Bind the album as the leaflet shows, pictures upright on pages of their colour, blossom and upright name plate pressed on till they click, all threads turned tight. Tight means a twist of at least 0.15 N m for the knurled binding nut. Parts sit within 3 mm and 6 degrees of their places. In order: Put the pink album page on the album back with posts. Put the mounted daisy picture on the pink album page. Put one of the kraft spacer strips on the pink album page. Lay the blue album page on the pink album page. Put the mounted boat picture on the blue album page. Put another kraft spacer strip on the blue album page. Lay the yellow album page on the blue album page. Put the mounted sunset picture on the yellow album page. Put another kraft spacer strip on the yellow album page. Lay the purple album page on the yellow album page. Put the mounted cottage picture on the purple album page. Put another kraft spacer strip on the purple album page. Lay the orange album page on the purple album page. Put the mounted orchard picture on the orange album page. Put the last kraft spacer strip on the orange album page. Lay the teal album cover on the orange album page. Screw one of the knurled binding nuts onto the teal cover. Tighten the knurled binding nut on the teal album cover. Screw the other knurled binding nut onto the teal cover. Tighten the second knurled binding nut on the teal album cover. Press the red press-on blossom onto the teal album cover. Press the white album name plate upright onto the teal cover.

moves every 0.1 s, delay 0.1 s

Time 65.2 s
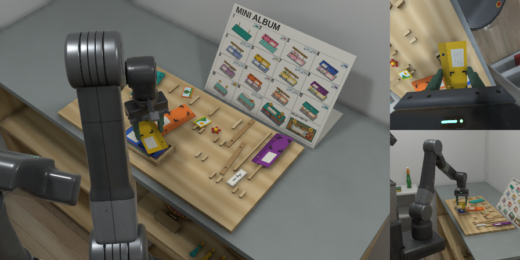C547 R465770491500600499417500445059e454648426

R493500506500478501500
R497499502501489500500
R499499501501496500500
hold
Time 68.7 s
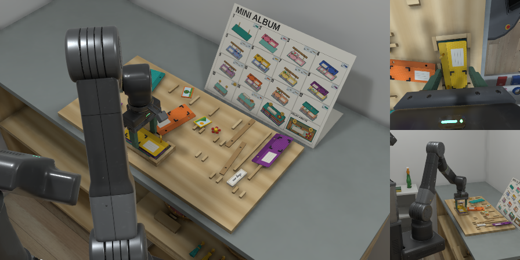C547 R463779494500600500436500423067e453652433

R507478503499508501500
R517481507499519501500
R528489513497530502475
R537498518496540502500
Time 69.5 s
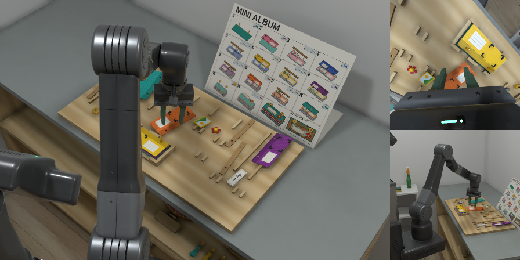C547 R488775507492599492401493511042e467658444

R543512520492547499500
R537511518492542499500
R531509516494535498500
R520505510496523498500
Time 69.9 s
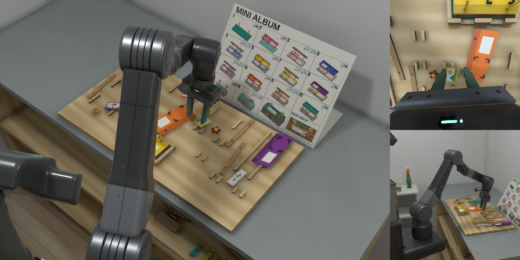C547 R503779514487598488423497563042e475666453

R510503504498512499500
hold
hold
R500499499
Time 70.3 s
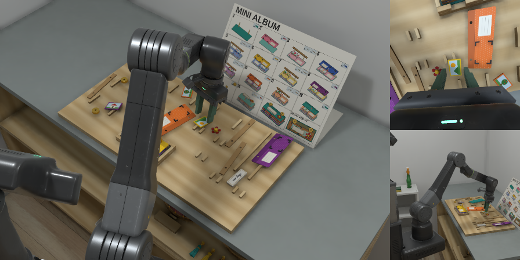C547 R507780516486598487434500575042e479670456

hold
R500500499
R499503499
R498507498
R498509498
R499508498
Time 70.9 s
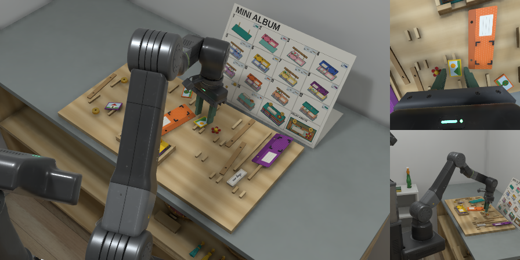C547 R507782516486598487434500575042e479671456

R499506498
R499504499
hold
hold
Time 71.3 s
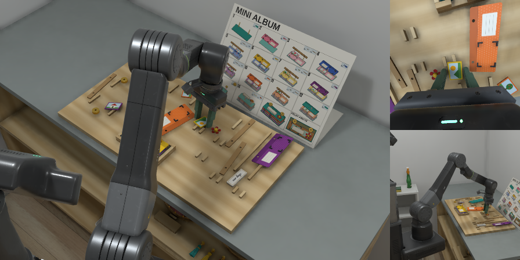C547 R506785516486598487434500575042e479672458

R500499499500500500487
hold
hold
hold
hold
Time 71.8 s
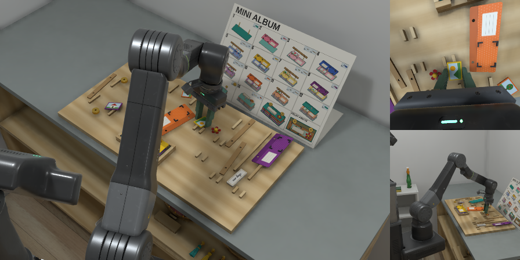C547 R506785516486598487434500575033e479672458

R500500499501500500495
hold
R500499499500500500500
hold
hold
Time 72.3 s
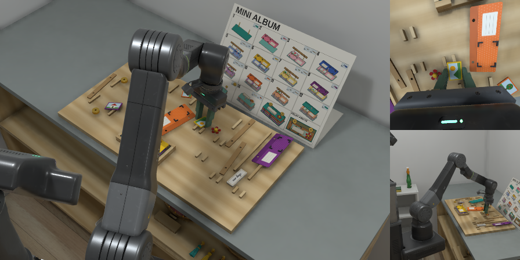C547 R506785516486598488434500575033e479672458

R499494499
R498487498501498500500
R491472496503491500500
R481461492505482500500
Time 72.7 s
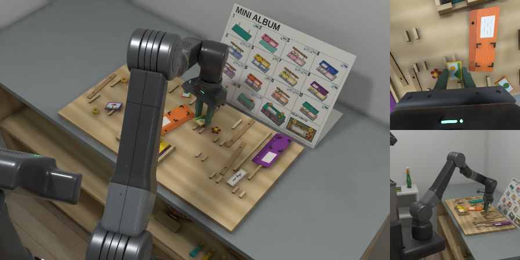C547 R505779515487598489430499571033e477668454

R468461487509470500500
R458471483512460500500
R452484482512454498500
R451494481512452496500
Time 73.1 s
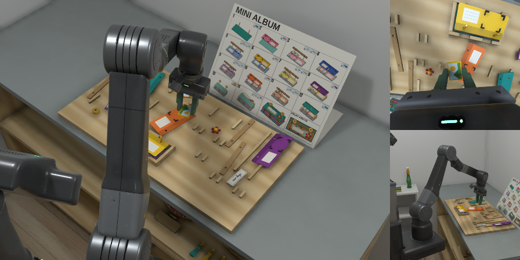C547 R491767510491600497405492532033e469658443

R450499481512452495500
R451499481511452493500
R452499481510453492500
R455499483508456491500
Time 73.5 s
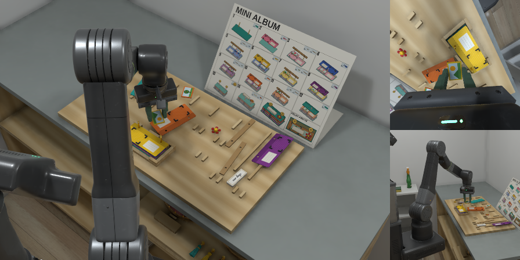C547 R467767502499599511412504453033e456648426

R465499486506466493500
R477501490504477495500
R489506495502488497500
R496511498501496499500
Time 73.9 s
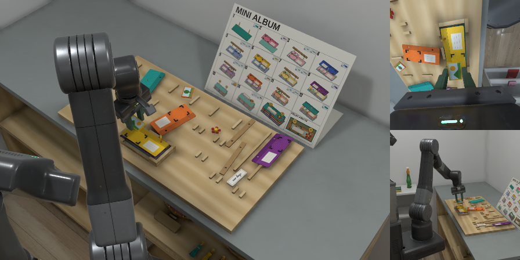C547 R456767498502598518435515425033e451646420

R500516500
R501519499
R500514499
R500508499
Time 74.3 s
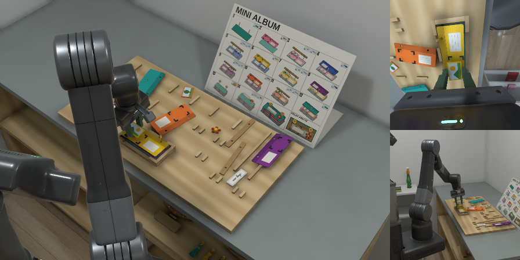C547 R456775498502598518436515424033e450648425

hold
hold
hold
hold
R501502500499500500500
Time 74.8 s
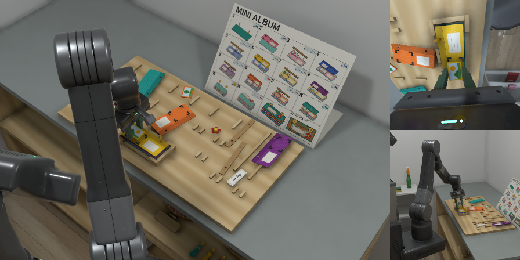C547 R456776498502598518436515424033e450648426

R501505500498501501500
R500505500
R500504499
R501502497
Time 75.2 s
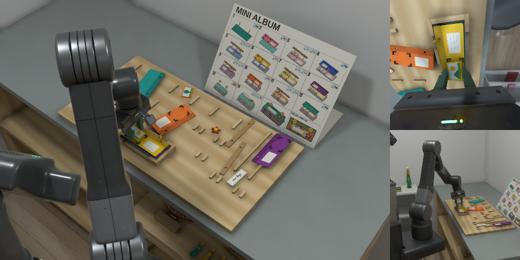C547 R456777498501599516435513425033e450649428

R502501495500500499500
R501500497497500496500
R500501499494500494500
R499502500492500498500
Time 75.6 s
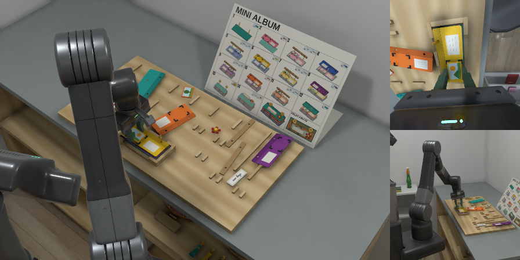C547 R456778497506599512436513424033e448650430

R500502499491500503500
R501502500491500505500
R500501500492500505500
R500501499495500504500
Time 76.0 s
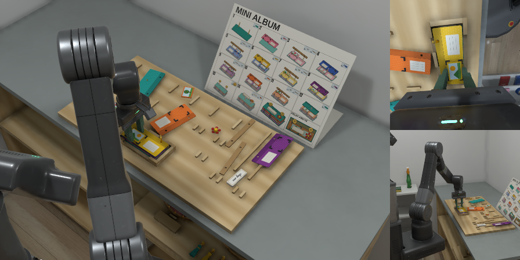C547 R456779497502600501436502423033e449652434

R500500499
R500499499500500500500
hold
hold
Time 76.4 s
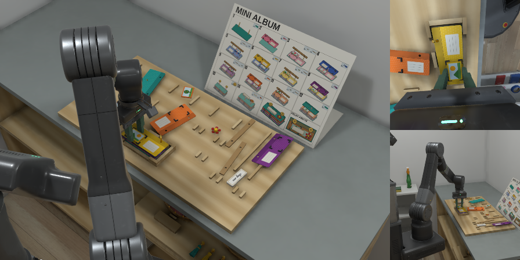C547 R456780497499600498436498423033e450653436

hold
hold
R501499499
R502499498
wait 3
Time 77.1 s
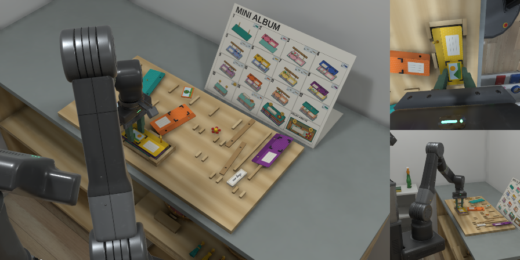C547 R456779497499600498436498423033e450653435

R500499499500500500510
R500499499500500500508
hold
hold
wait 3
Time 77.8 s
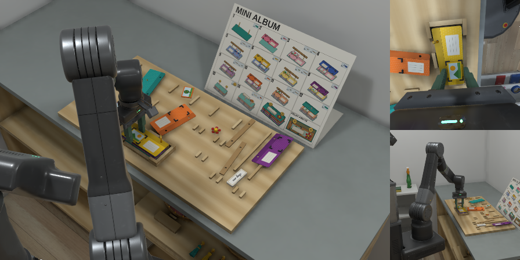C547 R456779497499600498436498423041e450653435

hold
R501496499
R501491499
R504484498500502500500
R510479497500506500482
R525481495500513500500
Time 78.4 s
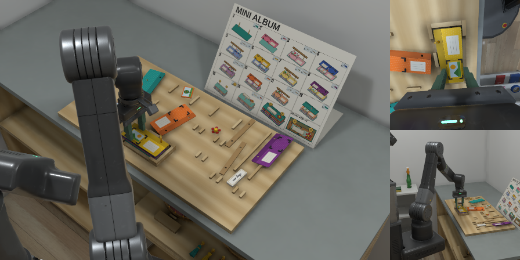C547 R457775497499600497434498425041e451651431

R540488492500521499500
R552495490500529499500
R559498489501533499500
R562500488501534499500
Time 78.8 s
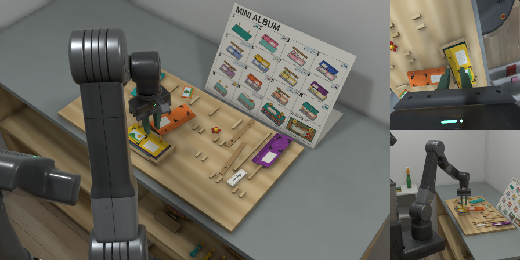C547 R472770494499600498416498446023e457649429

R562500488500535499500
R562500488500535499500
R562501488500535499500
R562507488500534499500
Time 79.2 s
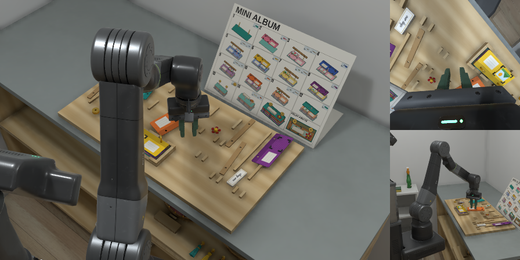C547 R502771488499600499400499501023e471650428

R560513489500533499500
R551519491501529499500
R540521492501523499500
R524516495500514499500
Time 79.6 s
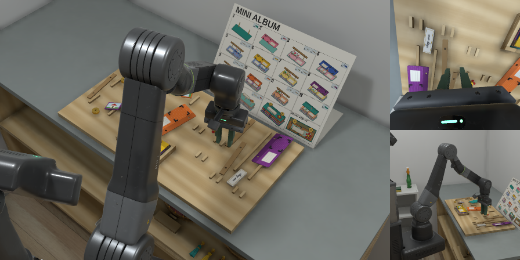C547 R525777484499600500411499545023e484655433

R511509498500506499500
R502504499
hold
hold
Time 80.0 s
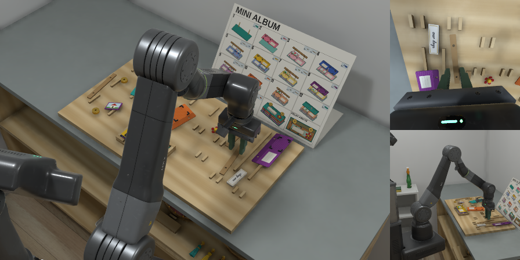C547 R530781483499600500415499553023e486656435

R499499500500500500500
hold
R500503499
R500508499
R499511499
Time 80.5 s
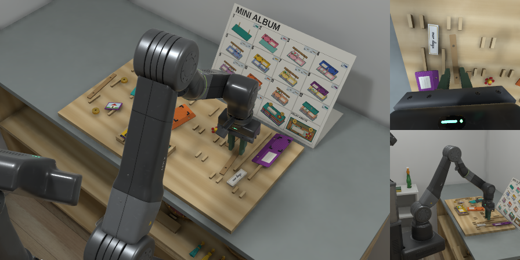C547 R530782483500600500415500553023e486657436

R499510500
R499508500
R499505499
R499502499
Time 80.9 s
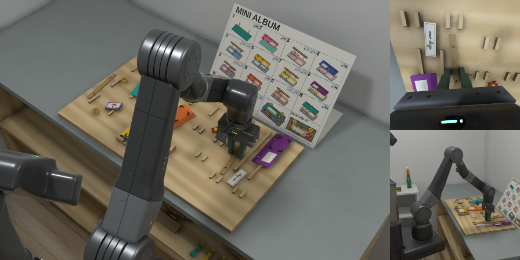C547 R530786483499600500415500553023e487659438

hold
hold
R500499500500500500486
hold
hold
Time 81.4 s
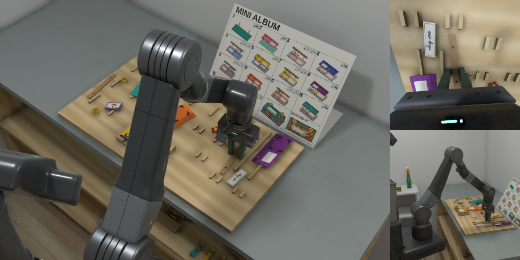C547 R530786483499600500415500553023e487659438

hold
R499500499
hold
hold
R500499499500500500495
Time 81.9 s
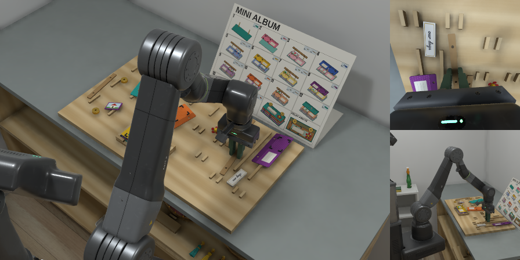C547 R530786483499600500415499553014e487659438

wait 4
R499500500
R498500500
hold
hold
hold
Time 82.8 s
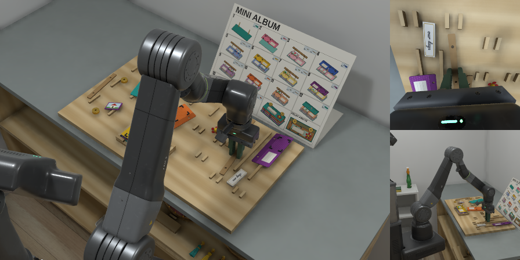C547 R530786483499600500415500553014e487659438

R499494499
R497486500500502500500
R488473502500509500500
R477463504500518500500
R461466506500531500500
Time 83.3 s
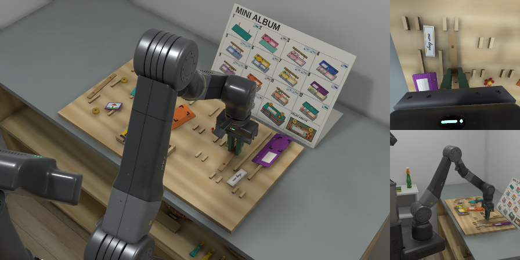C547 R528781484499600500418499558014e485656435

R448477509500541500500
R441489512500546500500
R439496512500549501500
R439499511500550501500
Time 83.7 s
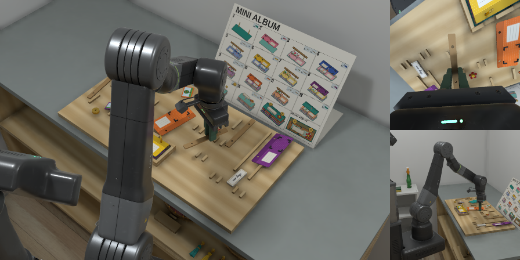C547 R508770488500600500461500592014e472650428

R439500511501549501500
R441500511501547501500
R446500510501544501500
R458500508500534501500
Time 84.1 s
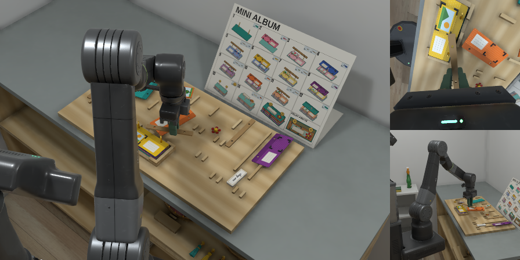C547 R479770494500600500539499592014e459649428

R472500505500523501500
R487500502500512501500
R496500500
hold
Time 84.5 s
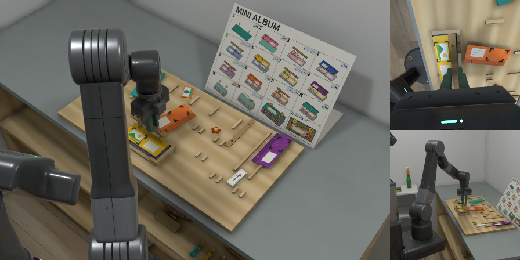C547 R469770496500600500564500577014e456649428

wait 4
R501500499
hold
hold
hold
R500501499
R501504499
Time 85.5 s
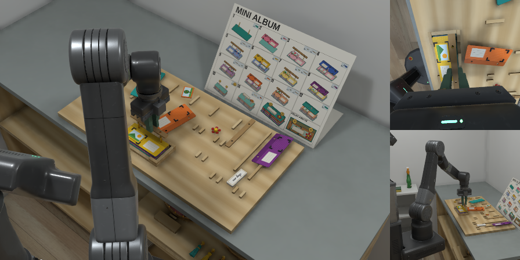C547 R469770496500600500564500577014e456649429

R501505499499500499500
R500504499
R499504499500500500500
R500505498
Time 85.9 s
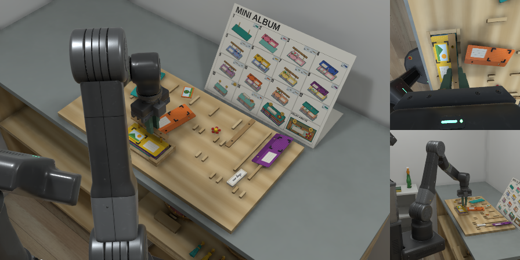C547 R469772496500600499564500577014e456650431

R501507498
R501509499
R500511500
R500512499
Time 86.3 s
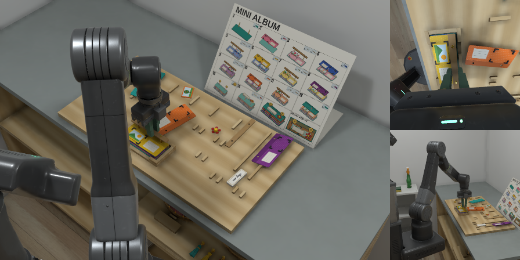C547 R469775496500600500564500577014e456651432

R500515499
R500511500
hold
R500499499
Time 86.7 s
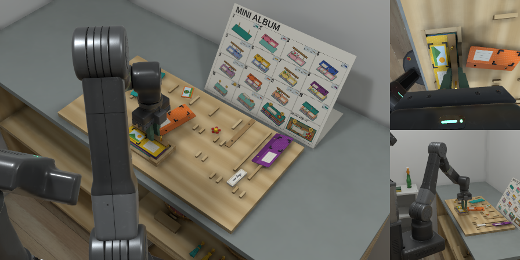C547 R469780496500600500564500577014e456653435

hold
hold
R500499499500500500510
R500499499500500500508
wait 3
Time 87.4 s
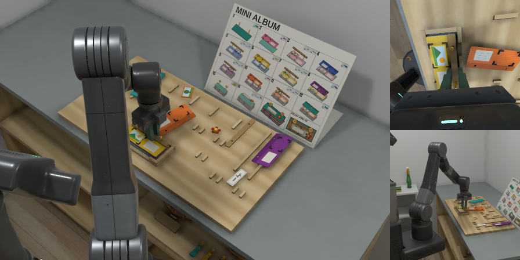C547 R469780496500600500564500577020e456652435

hold
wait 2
R500494499
R501487499
R504476498500498500500
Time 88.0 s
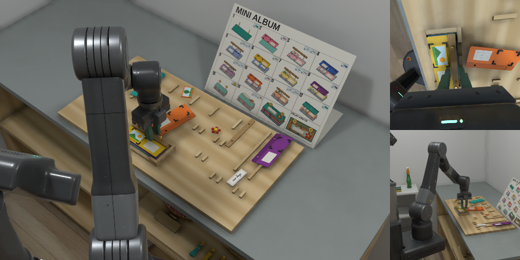C547 R469778496500600500564500577022e456652435

R510469498500495499528
R525473497499487498500
R541484495498480498500
R554495494496474498500
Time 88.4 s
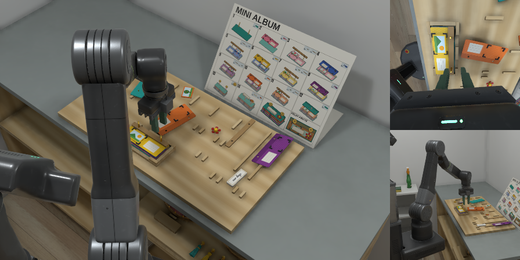C547 R477767495502600499553500585039e458649428

R560501494495470497500
R563506494495468497500
R564509493495467497500
R564511493494467497500
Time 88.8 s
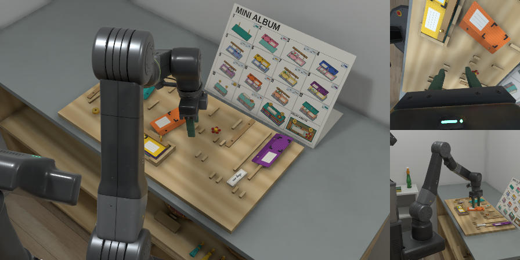C547 R502768493506600494511505599050e467650431

R564511494494468498500
R564511493493468499500
R564511493493468499500
R563511493493468499500
